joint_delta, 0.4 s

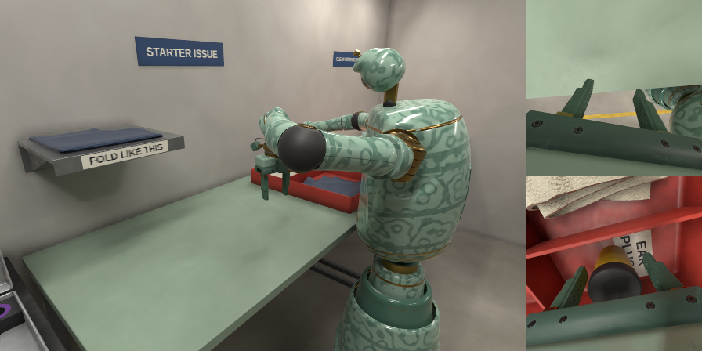R joints 72 80 -75 70 115 -89 -48, 435 -629 36, 2 -2 -100, 90 -44 3, 82. L joints 119 52 -99 125 138 -107 62, 408 202 201, -1 0 -100, -69 -72 0, 60. Torso joints 266. Base. Camera 206 1043 554, 26 -91 -32, -96 -27 -1

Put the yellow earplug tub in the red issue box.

R548523533529530394552500 B500500500
